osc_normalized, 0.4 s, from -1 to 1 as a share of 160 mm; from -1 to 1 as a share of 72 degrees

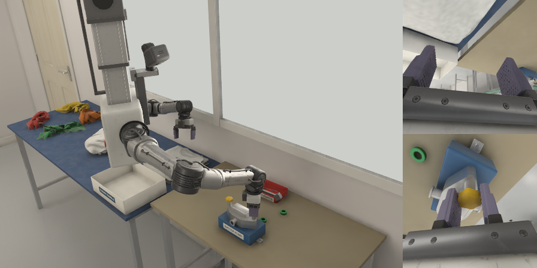R 475 -481 148, 0 0 -100, -42 -91 0, 32. L 326 220 190, -13 -32 -94, 79 -61 9, 94. Base. Camera -3 -1705 1173, 19 87 -45, 97 -25 -6

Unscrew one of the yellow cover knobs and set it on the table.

[0.002, -0.001, 0.026, -0.002, -0.002, 0.427, 0.57, 0.000, 0.000, 0.000, 0.000, 0.000, 0.000, -1.00, 0.000, 0.000, 0.000]
